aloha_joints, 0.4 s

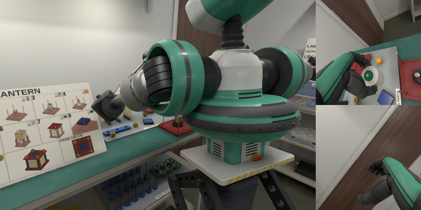R joints 68 95 -48 120 -133 35 -128, 567 -381 332, 64 -1 -77, 77 0 64, 71, tips 15 4 125, 21 90 125, 4 90 125, -12 90 122, -27 91 109. L joints 64 25 -45 106 53 -87 14, 517 7 177, 0 0 -100, -72 70 0, 50, tips 15 -15 124, 24 -80 125, 6 -80 125, -10 -43 56, -22 -42 51. Torso joints 223. Base. Camera -358 428 416, 86 -41 -30, -42 -91 4
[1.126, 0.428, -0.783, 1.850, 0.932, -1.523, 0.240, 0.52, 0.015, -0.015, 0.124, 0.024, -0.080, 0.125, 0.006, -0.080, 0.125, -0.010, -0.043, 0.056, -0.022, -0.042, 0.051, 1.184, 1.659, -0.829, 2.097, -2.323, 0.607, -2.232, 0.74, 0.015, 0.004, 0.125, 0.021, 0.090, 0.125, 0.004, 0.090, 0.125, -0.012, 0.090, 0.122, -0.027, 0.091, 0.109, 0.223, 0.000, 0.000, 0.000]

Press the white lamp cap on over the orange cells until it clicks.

[1.131, 0.394, -0.825, 2.034, 0.975, -1.611, 0.340, 0.37, 0.018, -0.047, 0.116, 0.022, -0.063, 0.123, 0.006, -0.063, 0.121, -0.010, -0.042, 0.056, -0.021, -0.042, 0.051, 1.183, 1.657, -0.832, 2.097, -2.328, 0.606, -2.228, 0.74, 0.015, 0.005, 0.124, 0.021, 0.090, 0.125, 0.004, 0.091, 0.125, -0.012, 0.090, 0.122, -0.028, 0.093, 0.108, 0.224, 0.000, 0.000, 0.000]
